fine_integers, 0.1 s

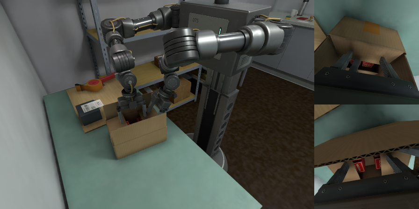R 520 -63 122, 4 13 -99, -98 21 -1, 110. L 435 -19 116, 49 -11 -87, 22 98 0, 80. Base. Camera 797 508 695, -47 -63 -62, -79 61 -2
51954,-6344,12168,-19006,23508,1211,11000,43451,-1865,11645,2896,26035,-781,8045,0,0,0

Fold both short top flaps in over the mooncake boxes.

51832,-6332,11268,-19036,23579,1309,11000,42902,-1439,12889,2822,26294,-672,8033,-1,0,-3
